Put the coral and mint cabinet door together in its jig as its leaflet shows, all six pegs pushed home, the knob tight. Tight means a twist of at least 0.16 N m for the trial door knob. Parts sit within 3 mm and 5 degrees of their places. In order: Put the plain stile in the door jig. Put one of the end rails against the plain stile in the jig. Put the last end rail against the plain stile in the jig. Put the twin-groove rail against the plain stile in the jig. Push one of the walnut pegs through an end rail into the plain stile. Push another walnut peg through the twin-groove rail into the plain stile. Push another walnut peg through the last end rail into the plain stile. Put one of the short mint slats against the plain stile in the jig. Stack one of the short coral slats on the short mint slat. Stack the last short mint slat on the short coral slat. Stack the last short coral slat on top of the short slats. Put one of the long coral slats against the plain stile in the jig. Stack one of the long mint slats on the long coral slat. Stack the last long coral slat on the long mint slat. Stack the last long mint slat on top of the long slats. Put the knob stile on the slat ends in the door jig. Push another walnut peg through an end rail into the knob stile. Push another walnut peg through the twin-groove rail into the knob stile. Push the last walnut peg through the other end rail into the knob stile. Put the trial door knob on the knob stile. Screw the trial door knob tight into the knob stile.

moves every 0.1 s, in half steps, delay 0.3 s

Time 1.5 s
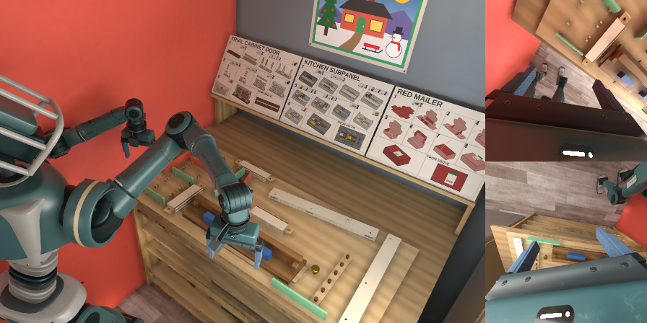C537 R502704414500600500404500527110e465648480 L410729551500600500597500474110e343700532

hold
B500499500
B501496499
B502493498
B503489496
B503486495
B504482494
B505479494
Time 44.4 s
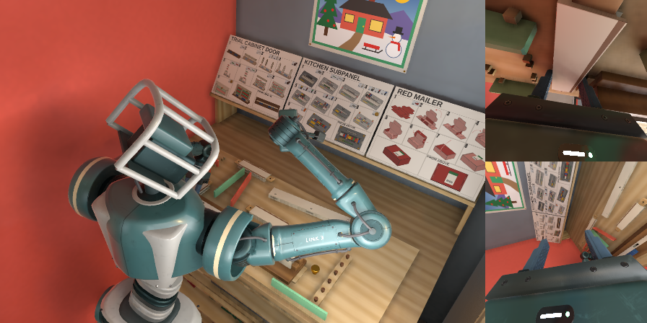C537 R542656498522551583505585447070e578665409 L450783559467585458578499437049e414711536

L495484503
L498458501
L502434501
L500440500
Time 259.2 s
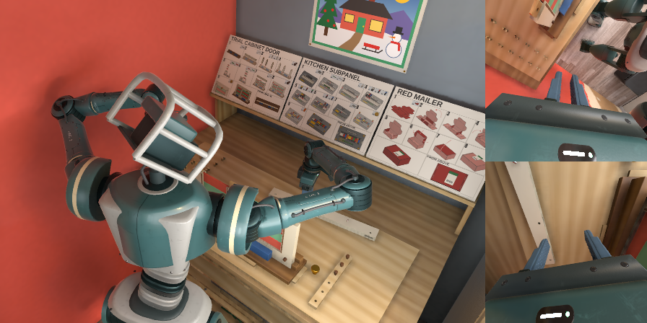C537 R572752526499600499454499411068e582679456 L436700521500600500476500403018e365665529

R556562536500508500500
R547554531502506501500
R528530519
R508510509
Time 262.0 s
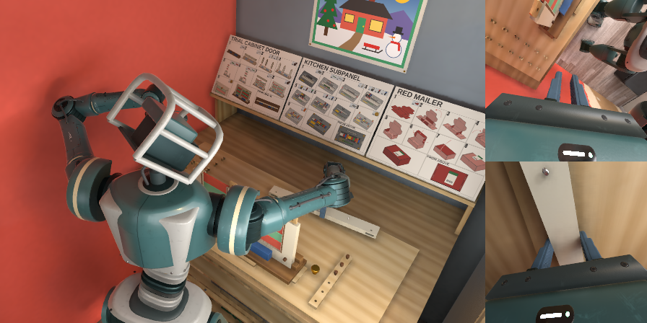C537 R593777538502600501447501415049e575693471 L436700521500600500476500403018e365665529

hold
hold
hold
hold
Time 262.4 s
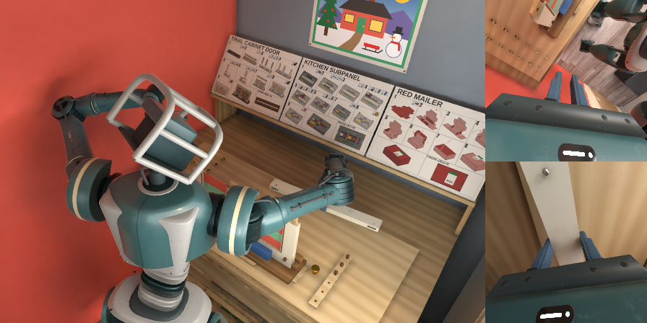C537 R593771538501600501447501415049e576690470 L436700521500600500476500403018e365665529

R500500500
R501500498
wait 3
R480466498505490504500e510476482 L504484507495490494527e498500499
R457436496508480507500 L511468514488480490500e497496497
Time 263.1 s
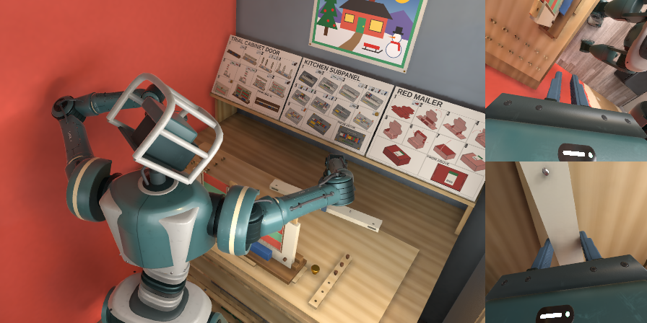C537 R593771538501600501447501415049e577690469 L436700521500600500476500403018e365665529

R440420497512474510500 L515462519483474487500e497494497
R432422498511472512500 L518462524483472487500
R424424504513472512500 L520464529483472487500
R419432505514472510500 L520466529481472488500
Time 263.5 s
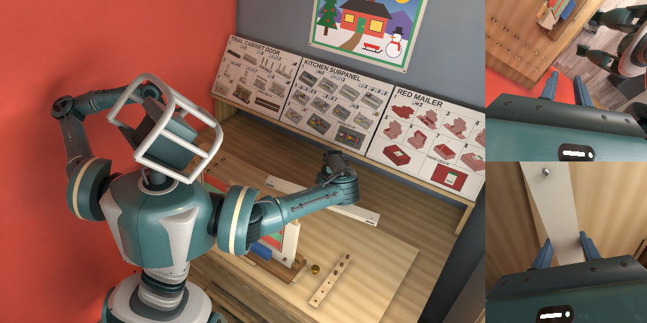C537 R586761538497600506458504410049e580684463 L438694524506600493487494401039e364664529

R415436506514472508500 L522470532480472490500
R412438507514472508500e502480488 L523474536480472490500
R409440510516472509500e499480496 L524480539480472490500
R409444512516472509500e498484501 L523484540478474491500
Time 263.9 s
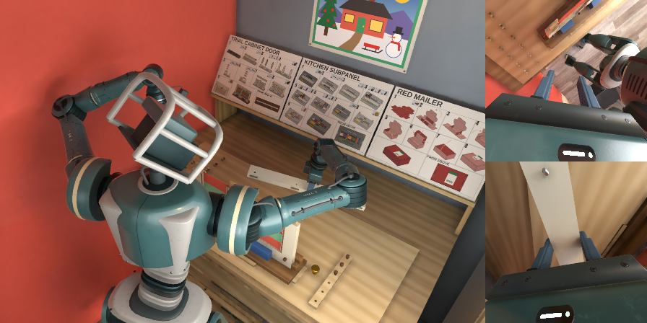C537 R568746539488598514477511403049e582680457 L443687530517597482507480402045e366664529

R409448512517474507500 L525490541478474491500
R407450512517474507500 L525496541477474493500
R406450513519472506500 L525500541477474493500
R406452513519472506500e490484518 L525504541477474493500
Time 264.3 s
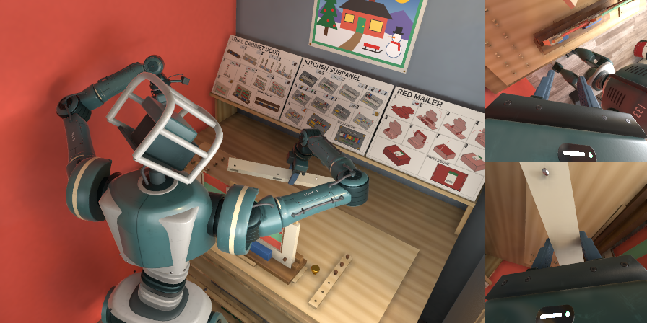C537 R549734542479595523496522403049e581676457 L448683539528591470525463410045e369665531

R404454513519474506500e486482525 L525510541475476494500
R404454515520476504500e486484527 L524514539474476496500
R406458515520476504500e482484532 L523518536474478496500
R404458515522474504500 L521522534474478496500
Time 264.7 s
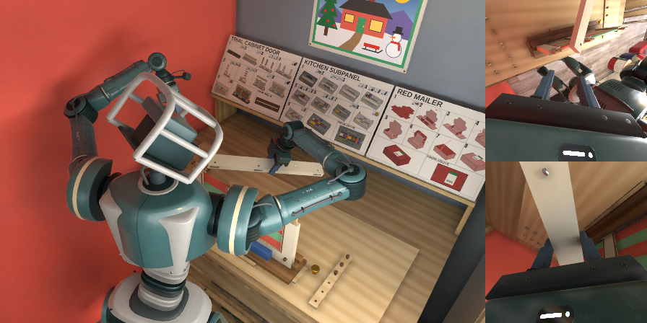C537 R528724545470590531515536408049e579673461 L454684548539583461538447425045e374668534

R403458517522474503500 L520524531476480497500
R401458516522476503500 L515522526478482497500
R403460517522478503500e469480541 L508514515488490498500
R403462517524478503500e464478542
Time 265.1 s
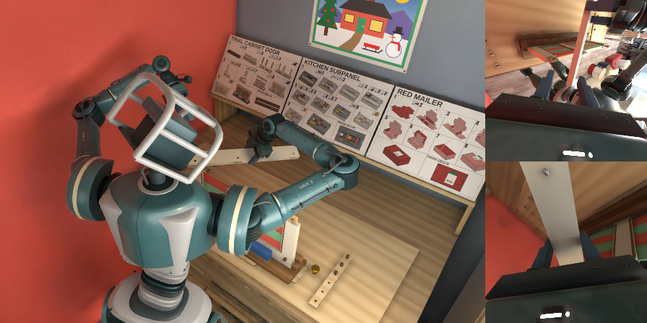C537 R507715549463585538531550419049e575670469 L458689555547574452548433444045e378673536

R403460517525476501500e462480543 L501498498500500500500
R406462515525478501500e460484542
R409466516523480501500e459484540 L500500500
R425472513519484499500
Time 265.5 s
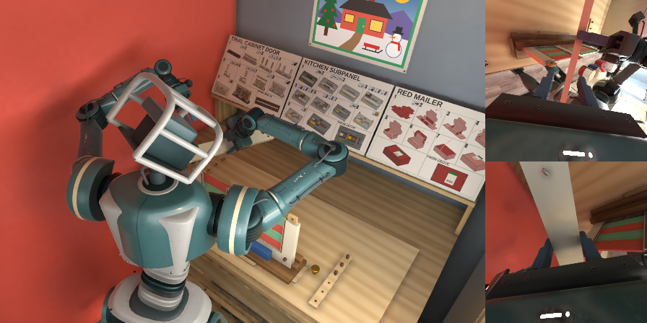C537 R486707553455577545543563435049e567666478 L459690557550571450550429450045e379675537

R456482508513490500500
hold
hold
hold
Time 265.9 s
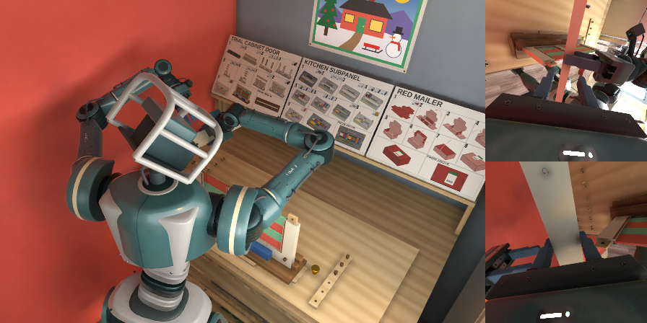C537 R470701556450571550551570450049e560663486 L459690557550571450550429450045e379675537

hold
hold
L503512489498498499500e487500496
L507526477498496499500
L508530475
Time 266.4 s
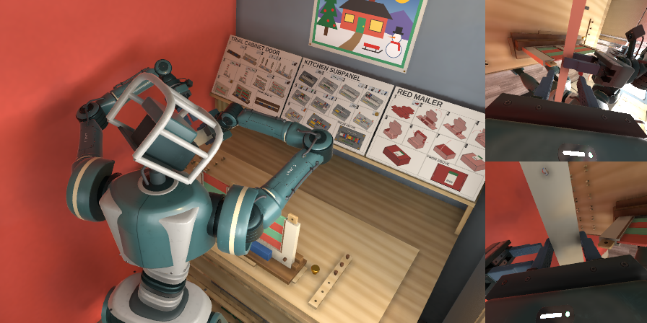C537 R471701556450571550550571450049e560663486 L459690557550571450550429450045e379675537

L508528480498498499500
R500498500 L512524483
L513520483
L513518485
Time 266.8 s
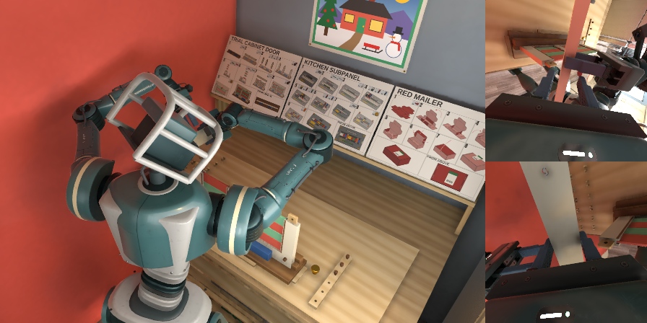C537 R471701556450571550550570450049e560663486 L461695553551570450550429451045e375677536

L512518487
L509512492
hold
hold
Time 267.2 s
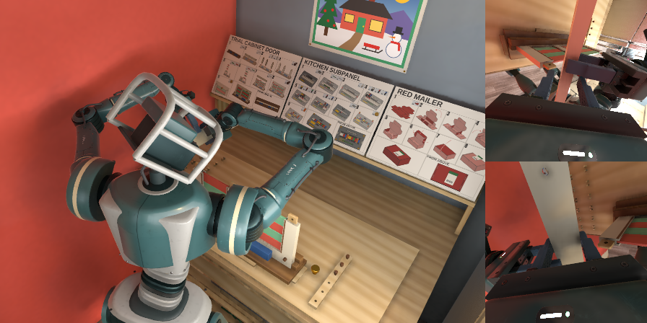C537 R471701556450571550550570450049e560663486 L463700549551570450551428452045e375679536

L500500500500500500460
L500500500500500500460
L500500500500500500460
L500500500500500500465
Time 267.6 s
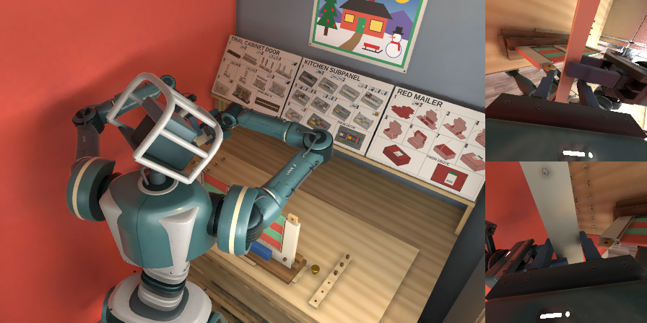C537 R471701556450571550550570450049e560663486 L464701549551570450551428452044e375679536

hold
hold
hold
hold
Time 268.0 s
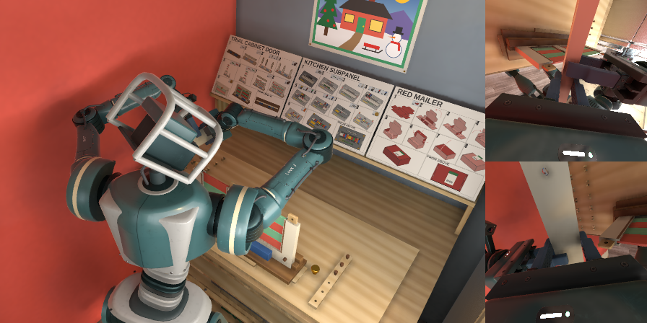C537 R471701556450571550550570450049e560663486 L464701549551570450551428452020e375679536

R500498500499500502520
hold
hold
R501502498
hold
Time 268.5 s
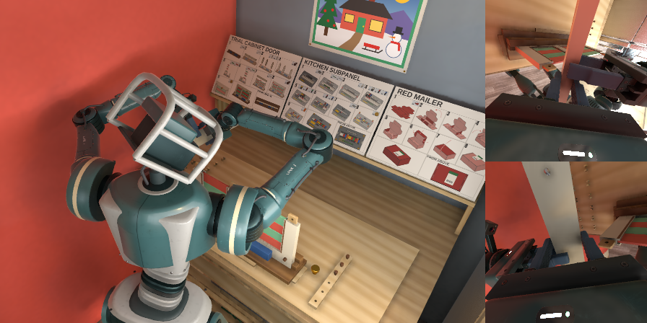C537 R470701556450571550550571450064e560663486 L464701549551570450551429452020e375679536

hold
R508490494
R520472481
R530458469
R533456466501500498500
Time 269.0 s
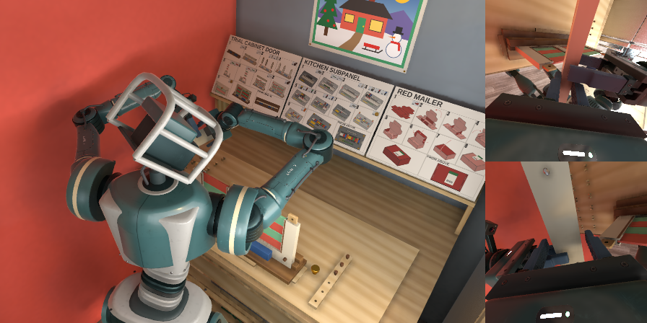C537 R471701555449571549550571450069e560663485 L464701549551570450551429452020e375679536

R526466476
R512484489
L500498500
hold
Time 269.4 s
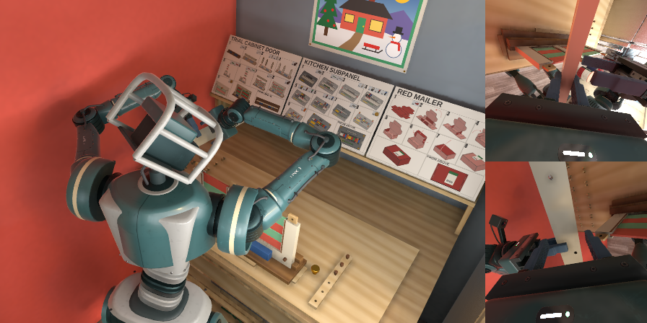C537 R477693549450571550550571450069e565661478 L464701549551570450551429452020e375679536

hold
R533482495495504490500 L506484495511508499500
R567464491489506480500e506472475 L514472489520516498500
R588450487487506475500e505464468 L524468482526522497500
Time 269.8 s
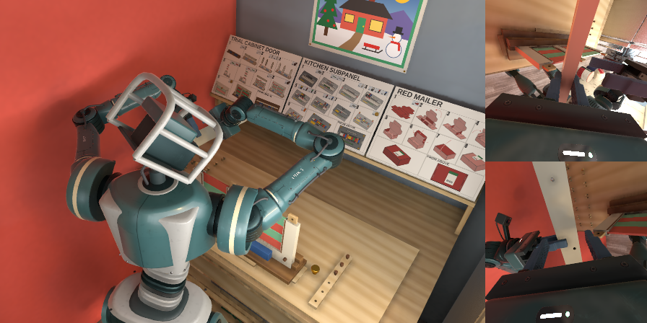C537 R478692549451572549551570449069e566661478 L464701549551570450551429451020e375679536

R592450486483506474500e502468473 L534474477526522497500
R596450487483508472500e499470477 L539482474526524497500
R596448485484508470500e496468480 L540488472526524497500
R596448485484508470500e490468484 L540490470523526499500
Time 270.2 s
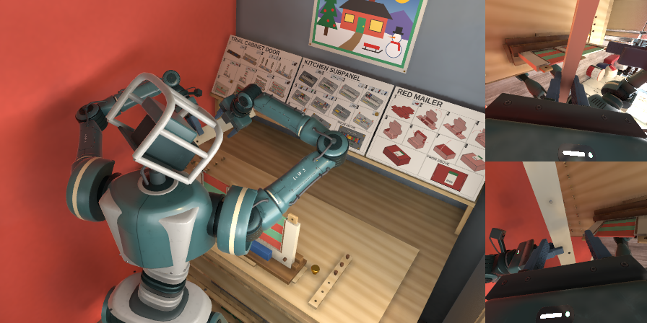C537 R494682546465582544558556441069e567655472 L469695545546577456542438434020e380674537

R596446485483508472500e487468488 L542492471523526499500
R598446486483508472500e484470491 L542496473523526501500
R596446487484508470500e481468494 L542498473523526501500
R588450487485508473500e480470498 L542500471523528501500
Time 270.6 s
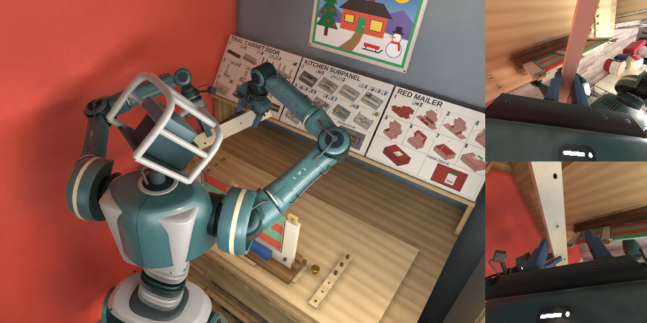C537 R514671542484592535564536432069e565649468 L478694539538584462526451417020e389670538

R574458489488508478500e482476499 L540502472523528501500
R546476493492504485500 L540504472522528503500
R515492498 L540504472520526504500
L542506471520528504500
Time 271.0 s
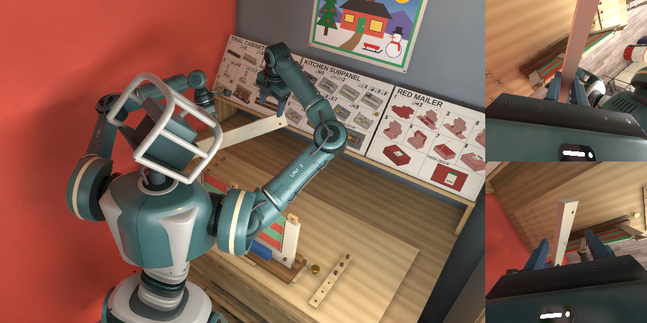C537 R533661539503597525565517426069e562643467 L487694533531590470508466406020e400666537

L540508472520530504500e554480487
L540508472520530504500e557478484
L540510472517528505500
L540516472517530507500
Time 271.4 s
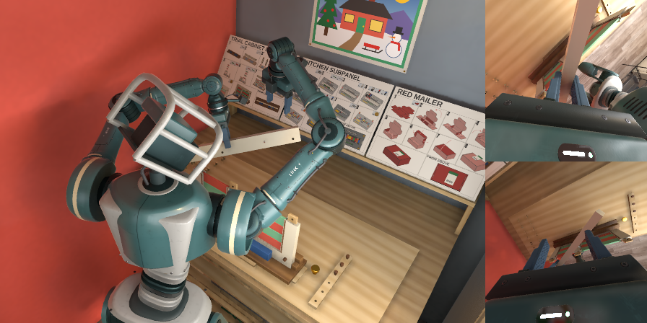C537 R535660539506597523565514425069e561642467 L495695527522595479488481403020e411662535

L539518474517530507500
L537522476515530507500
L532526476515530507500
L527534481514530508500
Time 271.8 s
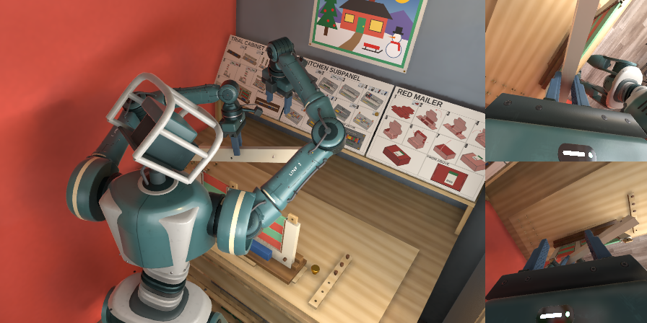C537 R535660539506597523565514425069e561642467 L504699521513598487467492406020e424660530

L523538486514530510500
L515540492512528510500
L506538495510524507500e521508492
L500522500505514504500e507500496
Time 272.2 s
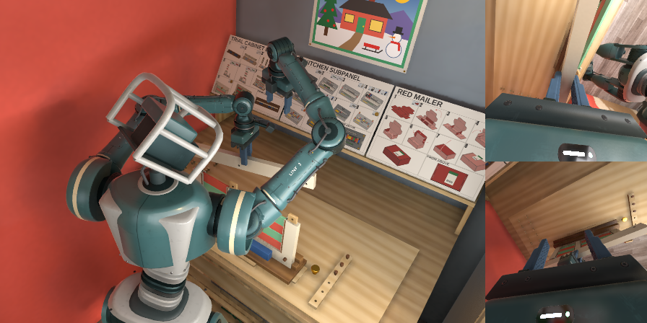C537 R535660539506597523565514425069e561642467 L510706517504600496446498416020e434662526

L500508500
hold
L501498498500500500500
L497498497
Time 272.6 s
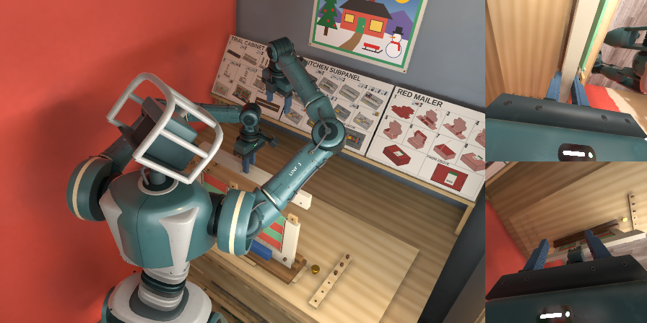C537 R535660539506597523565514425069e561642467 L511711517500600500437500422020e437663525

L486498485
L475500472
L469502464499498502500
L469502464
L478506475
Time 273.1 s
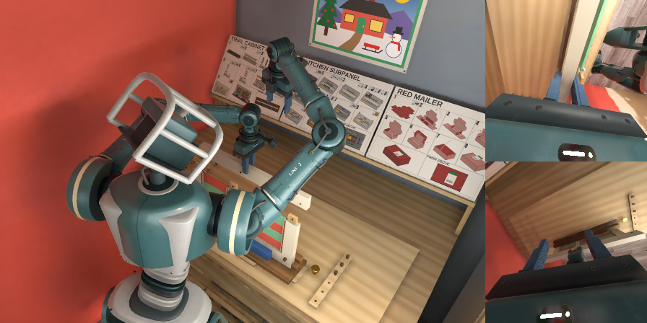C537 R535660539506597523565514425069e561642467 L509711515500600500437500422020e435662526

L488510486
L493514494
L499516498
L500516500
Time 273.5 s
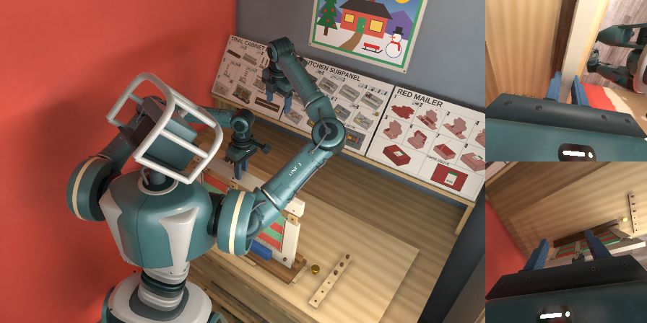C537 R535660539506597523565514425069e561642467 L503713508499600500438500422020e432662528

L500514500
L500508500
hold
hold
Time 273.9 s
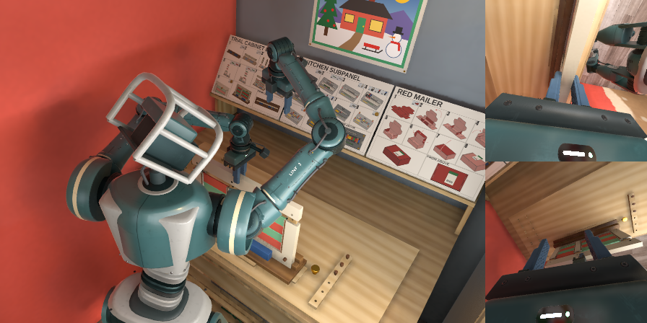C537 R535660539506597523565514425069e561642467 L503716508499600500438499422020e432664528

L500508500
L500516500
L500518500
L500516500e502502501
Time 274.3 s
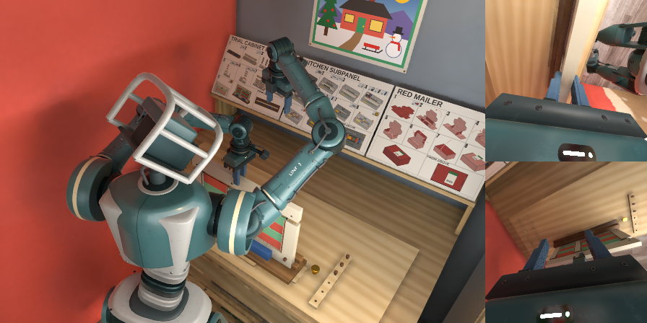C537 R535660539506597523565514425069e561642467 L503717508499600500438499422020e432665528

L500514500e502500499
L501510498
hold
hold
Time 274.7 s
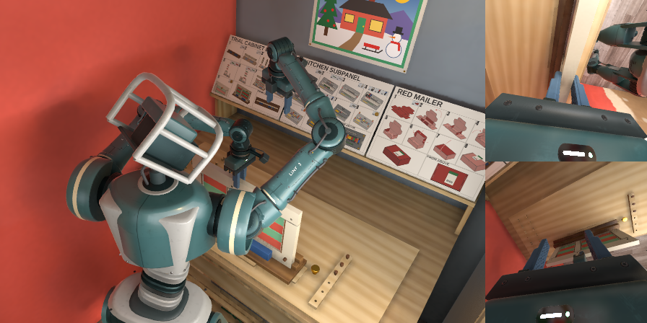C537 R535660539506597523565514425069e561642467 L503721508499600500438499422020e432666529

L500508500
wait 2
L501504498
L501504498500500500516
hold
L500502500
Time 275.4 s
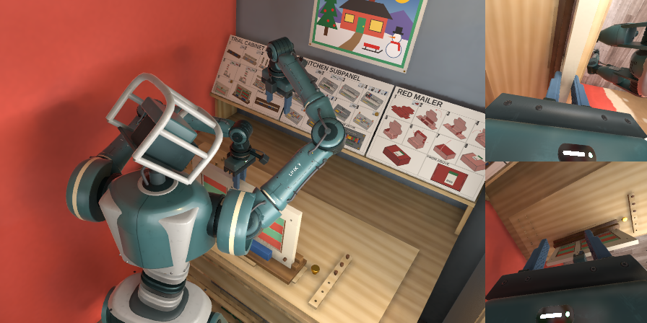C537 R535660539506597523565514425069e561642467 L503721508499600500438500422020e432666529

hold
L500494500
L500472500
L498448499
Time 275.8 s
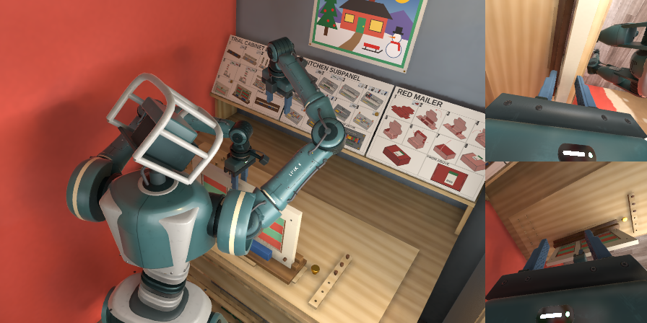C537 R535660539506597523565514425069e561642467 L503722508499600500438500422036e432666529

L487434502
L469436507
L440454513e443474514
L413476518e417484525
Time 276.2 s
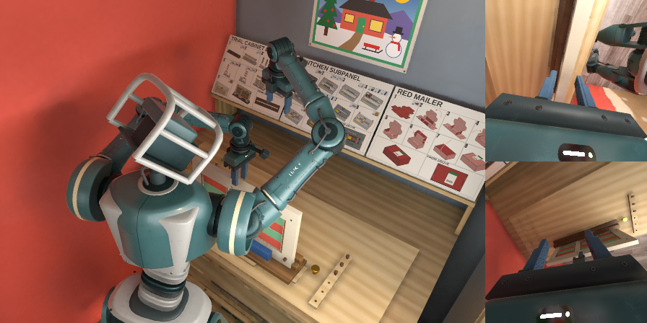C537 R535660539506597523565514425069e561642467 L501711508499600500438500422036e431662528

L399488522e404494527
L397490521498500501500e401500522
L398488519
L397488521
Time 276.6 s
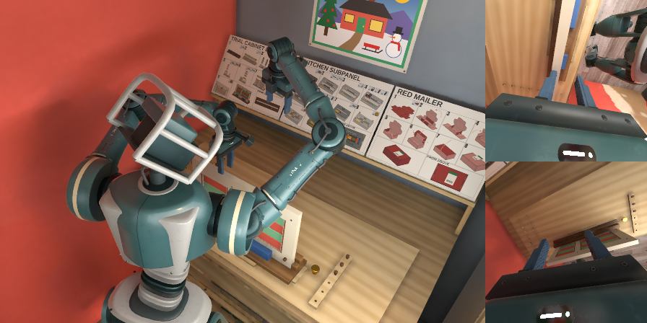C537 R535660539506597523565514425069e561642467 L486706512500600501438500422036e414658533

L397490521
L397488521
L399488522e398508486
L399488522e398510478
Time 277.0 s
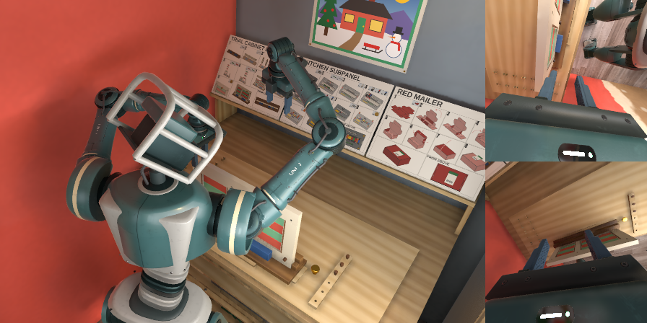C537 R535660539506597523565514425069e561642467 L464703516500600500438500422036e393660535

L409490518e409514475
L423492514
L453494509
L484498504
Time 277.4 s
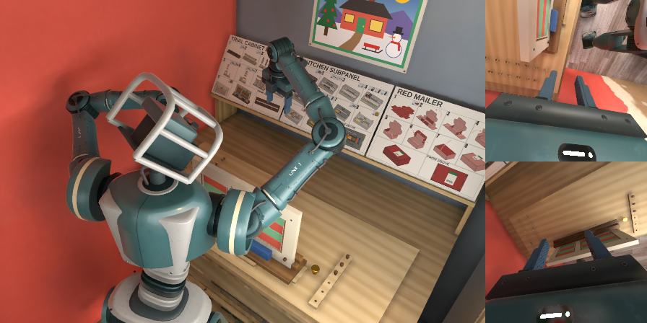C537 R535660539506597523565514425069e561642467 L441700521500600500438499422036e371663531

hold
hold
hold
hold
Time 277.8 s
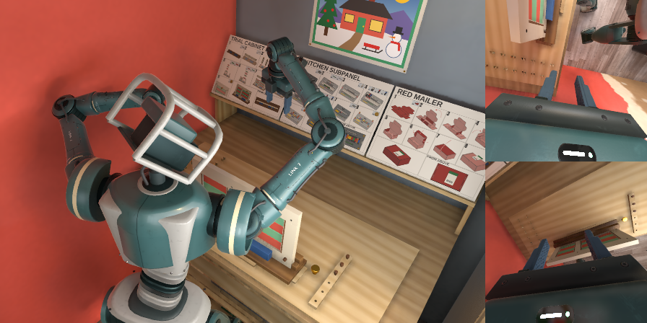C537 R535660539506597523565514425069e561642467 L437700522499600500438499422036e366664529

B497499496
B488496486
B475491472
B462487458
B452485446
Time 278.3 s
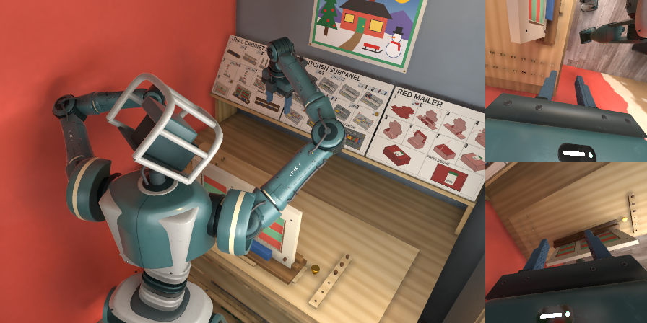C537 R536660538506597523564514425069e562642463 L438700522499600499437499422036e367664529

B444483438
B440482434
B440482433
B444483437
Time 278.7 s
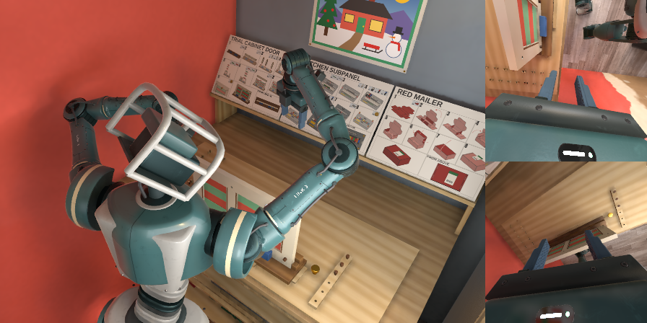C537 R550660507509597522554514417069e565642426 L450700504499600500427499431036e383664520

B451485445
B460488455
B472491467
B485495482
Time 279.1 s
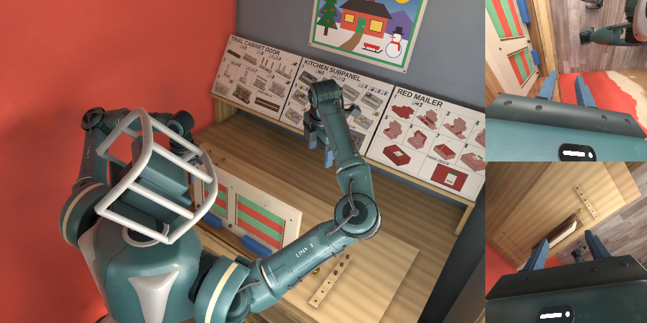C537 R561660460513597520537514408069e561642379 L463700476499600500415499447036e400664505

hold
hold
hold
hold
